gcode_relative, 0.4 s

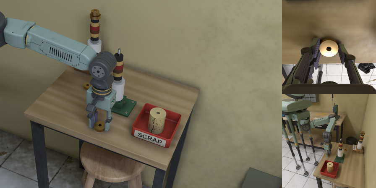R 643 -105 22, 0 0 -100, 24 -97 0, 40. Camera -56 -686 920, 66 41 -64, 59 -80 10

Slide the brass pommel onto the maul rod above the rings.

G91 G1 X0.2 Y-0.2 Z44.1 A0.0 B0.0 C0.0 S0.8
